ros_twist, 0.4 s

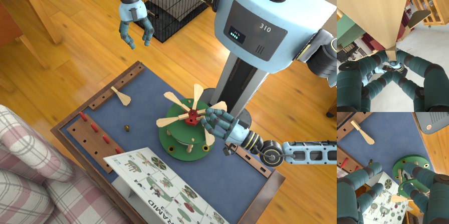R 381 -270 300, 15 28 -95, -85 52 2, 30, tips 18 -23 131, 19 23 131, -19 23 131, -19 -23 131. L 404 67 226, 15 -99 -1, 81 12 58, 5, tips 19 10 130, 19 -12 130, -19 -5 130, -19 4 130. Base. Camera 727 169 884, -34 -28 -90, -68 73 3

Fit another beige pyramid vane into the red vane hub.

right_twist: {linear: {x: 0.000, y: 0.000, z: 0.000}, angular: {x: 0.00, y: 0.00, z: 0.00}}
right_gripper: {position: 0.030}
right_thumb: {thumb_x: 0.000, thumb_y: 0.000, thumb_z: 0.000}
right_index: {index_x: 0.000, index_y: 0.000, index_z: 0.000}
right_middle: {middle_x: 0.000, middle_y: 0.000, middle_z: 0.000}
right_ring: {ring_x: 0.000, ring_y: 0.000, ring_z: 0.000}
left_twist: {linear: {x: 0.005, y: -0.009, z: 0.044}, angular: {x: 0.23, y: 0.18, z: -0.01}}
left_gripper: {position: 0.000}
left_thumb: {thumb_x: 0.000, thumb_y: 0.000, thumb_z: 0.000}
left_index: {index_x: 0.000, index_y: 0.000, index_z: 0.000}
left_middle: {middle_x: 0.000, middle_y: 0.000, middle_z: 0.000}
left_ring: {ring_x: 0.000, ring_y: 0.000, ring_z: 0.000}
cmd_vel: {linear: {x: 0.000, y: 0.000}, angular: {z: 0.000}}
